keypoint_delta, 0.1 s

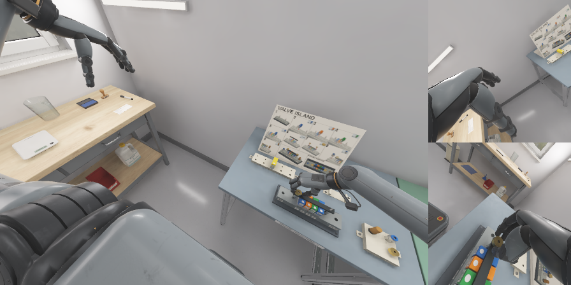R 378 612 267, 1 100 0, -86 0 51, 24, tips 15 27 123, 25 68 124, 6 66 124, -13 40 61. L -295 167 420, 0 100 0, -51 0 -86, 96, tips 17 13 122, 29 -106 123, 6 -107 125, -18 -107 121. Base. Camera 720, 0 73 68, 100 0 0

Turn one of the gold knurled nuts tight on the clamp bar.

R500501501511500520489500481t500497500i500502500m500503499r500500500 L500500501 B500500500
